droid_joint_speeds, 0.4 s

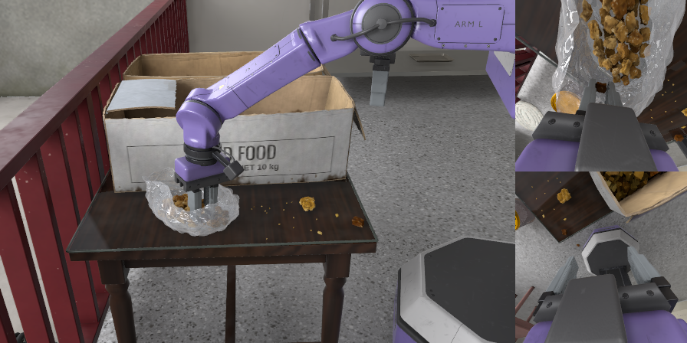R joints 120 14 71 112 90 83 -115, 358 29 719, 0 0 -100, 0 -100 0, 94. L joints 97 1 -9 41 27 -61 -32, 665 292 526, 6 1 -100, -65 -76 -4, 21. Torso joints 479. Camera 338 1041 1027, 24 -86 -45, -96 -27 -1

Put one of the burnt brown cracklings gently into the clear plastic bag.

[0.00, 0.00, 0.00, 0.00, 0.00, 0.00, 0.00, 0.00, -0.05, 0.01, 0.01, -0.05, -0.01, 0.02, 0.00, 0.71, 0.000]
